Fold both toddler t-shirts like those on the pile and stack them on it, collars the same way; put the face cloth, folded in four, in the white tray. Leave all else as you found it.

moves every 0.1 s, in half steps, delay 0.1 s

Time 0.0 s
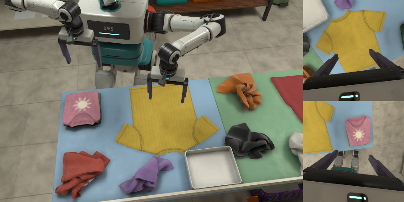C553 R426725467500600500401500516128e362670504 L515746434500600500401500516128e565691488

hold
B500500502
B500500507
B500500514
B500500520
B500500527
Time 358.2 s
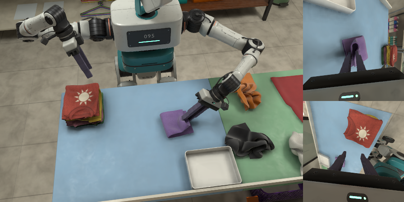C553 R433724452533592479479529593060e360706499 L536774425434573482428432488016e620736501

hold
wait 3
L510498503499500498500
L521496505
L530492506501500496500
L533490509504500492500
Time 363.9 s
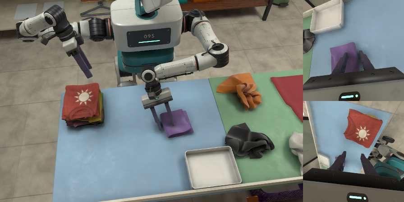C553 R433724452533592479479529593060e360706499 L516777417530584456405523478048e568709462

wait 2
L502500499499500498493
L509500501501500496500
L511500502502500493485
L510500503502500493500
L507498502501500491485
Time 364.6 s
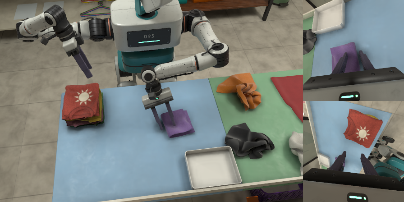C553 R433724452533592479479529593060e360706499 L518777417533584456406526478040e568708462

L509500501501500491500
L509502501501500491490
L511500500502500493490
L506500500500500494492
L504502499500500494492
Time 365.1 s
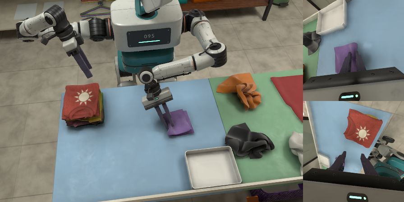C553 R433724452533592479479529593060e360706499 L520777418539581457408533478016e566707461

L500504500501500496493
L502504499502500499493
L502502499500500500494
L502502499500500500494
L502502499500500500494
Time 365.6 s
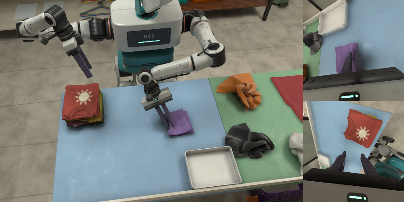C553 R433724452533592479479529593060e360706499 L521777418542580457409536478012e564707461

hold
hold
L502492499502500499500
L502482499501500497500e495478504
L504470499502500495500e488458509
L504458499504500492500e486458509
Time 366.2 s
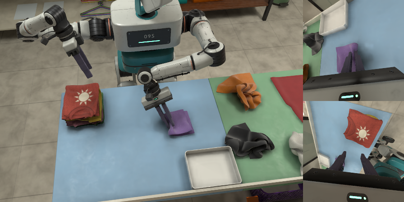C553 R433724452533592479479529593060e360706499 L521775418543580458410537478011e564705462

L505450496504500492500e487458511
L506448494504500492500e484452514
L508446493504500492500e487456516
L510446492503500490500e487458517
L512444487501502491500e488454519
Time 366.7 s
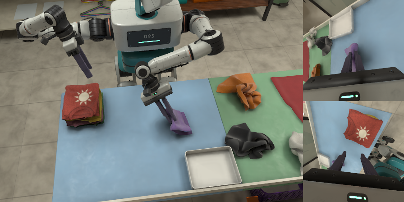C553 R433724452533592479479529593060e360706499 L523762416549578460413544479011e560693465

L512440481502502493500e492462518
L515444477502502493500
L516452475502502493500e492474514
L519462472500502494500e488472515
L519474470500502494500e493482511
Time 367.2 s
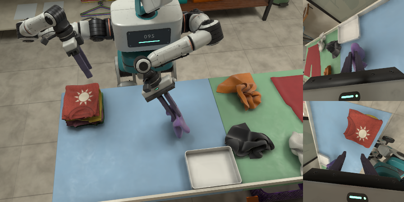C553 R433724452533592479479529594060e360706499 L526747411553575461416551482011e557684469

L522486467501504496500
L527490463
L532492459499504498500
L533494456
L534496454500504500500
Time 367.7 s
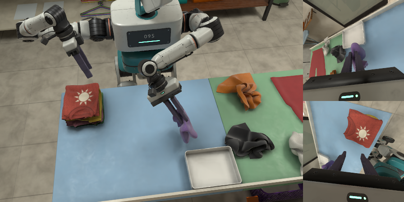C553 R433724452533592479479529593060e360706499 L533742402555574460417553484011e558682470

L535496451500504500500
L535496451
L533498452499504498500
L532498452
L530500453497504499500
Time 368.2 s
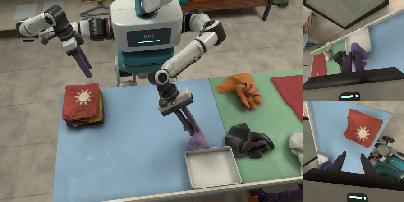C553 R433724452533592479479529593060e360706499 L543742388554574459417554487011e560686468

L528502454
L528504454498502501500
L526508454501504502500
L525510452
L524510455498502501500
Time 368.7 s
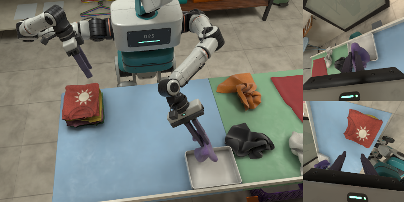C553 R433724452533592479479529593060e360706499 L551743376553574458416553489011e559692466

L520510461498502501500
L515508471
L511506479498502501500
L506502487
hold
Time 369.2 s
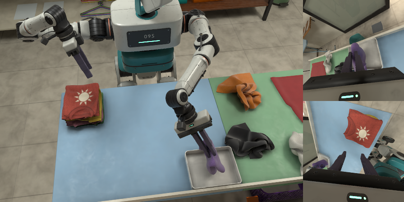C553 R433724452533592479479529593060e360706499 L556745366551574456416553490011e555698463

hold
hold
hold
hold
hold
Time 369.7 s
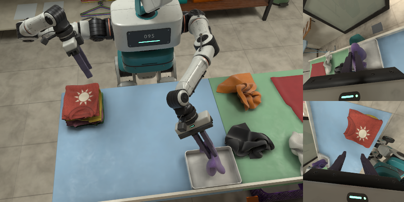C553 R433724452533592479479529593060e360706499 L556745366551574456416553490011e555698463

hold
hold
hold
hold
hold
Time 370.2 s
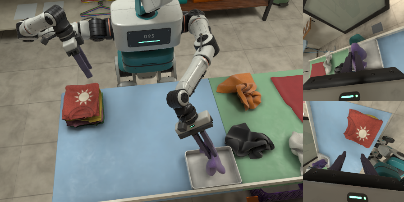C553 R433724452533592479479529593060e360706499 L556745366551574456416552490011e555698463

hold
hold
hold
hold
hold
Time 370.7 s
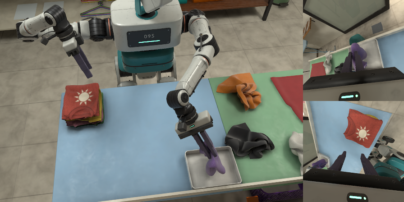C553 R433724452533592479479529593060e360706499 L556745366551574456416552490011e555698463

hold
hold
hold
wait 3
L504500501
L511498500
